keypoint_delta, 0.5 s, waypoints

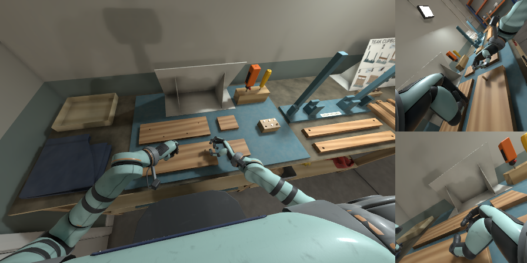R 55 520 270, -98 20 9, 8 -3 100, 11, tips 14 22 91, 14 56 91, 6 37 62. L -79 484 226, 21 95 25, -61 33 -72, 0, tips 18 -37 68, 15 -39 104, 5 -37 62. Base. Head -10 52. Camera 596, 1 83 56, 100 -1 0

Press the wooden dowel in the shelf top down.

R454424568530572472510548475t500500500i499501501m500500500 L500500501500500499500500499t501499500i500499501m500500500 B500500500 E501500
